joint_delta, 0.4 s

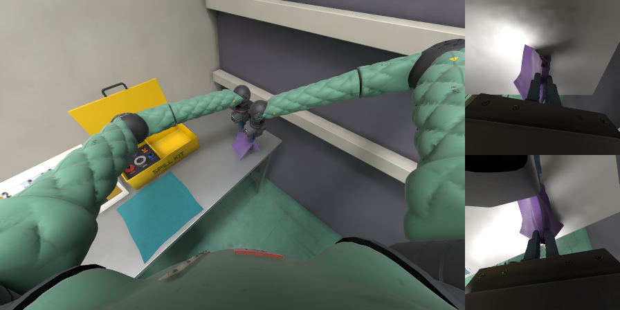R joints 97 41 -123 111 -102 57 -133, 720 -168 127, 11 5 -99, 44 -90 0, 11. L joints 70 13 -84 79 -103 88 91, 807 -126 127, -10 -5 -99, 44 -90 0, 10. Torso joints 802. Base. Head -5 52. Camera 142 -8 753, 61 -5 -79, -9 -100 0

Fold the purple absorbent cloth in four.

R552555511490572533402495 L543432519423526532489495 T497 B500500501
